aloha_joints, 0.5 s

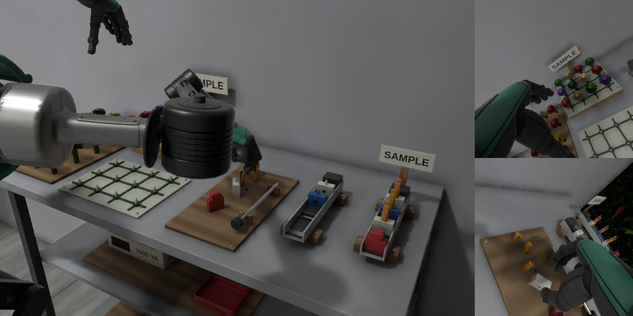R joints 85 67 -84 109 47 -94 102, 517 -363 78, 1 0 -100, 50 -86 0, 35, tips 15 22 124, 24 72 126, 7 72 125, -10 41 66, -21 39 59. L joints 119 15 -79 92 74 -97 75, 495 -54 335, 0 0 -100, -100 0 0, 96, tips 15 12 123, 21 -106 124, 4 -106 125, -13 -107 122, -28 -104 102. Torso joints 231. Base. Camera -249 -764 514, 80 41 -43, 46 -89 -1
[2.073, 0.258, -1.379, 1.607, 1.300, -1.695, 1.306, 1.00, 0.015, 0.012, 0.123, 0.021, -0.106, 0.124, 0.004, -0.106, 0.125, -0.013, -0.107, 0.122, -0.028, -0.104, 0.102, 1.476, 1.173, -1.460, 1.911, 0.814, -1.635, 1.784, 0.36, 0.015, 0.022, 0.124, 0.024, 0.072, 0.126, 0.007, 0.072, 0.125, -0.010, 0.041, 0.066, -0.021, 0.039, 0.059, 0.231, 0.000, 0.000, 0.000]

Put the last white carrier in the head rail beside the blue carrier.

[2.073, 0.259, -1.379, 1.607, 1.300, -1.695, 1.306, 1.00, 0.015, 0.012, 0.123, 0.021, -0.106, 0.124, 0.004, -0.106, 0.125, -0.013, -0.107, 0.122, -0.028, -0.104, 0.102, 1.471, 1.167, -1.463, 1.906, 0.812, -1.635, 1.787, 0.36, 0.015, 0.022, 0.124, 0.024, 0.072, 0.126, 0.007, 0.072, 0.125, -0.010, 0.040, 0.066, -0.021, 0.039, 0.059, 0.231, 0.000, 0.000, 0.000]
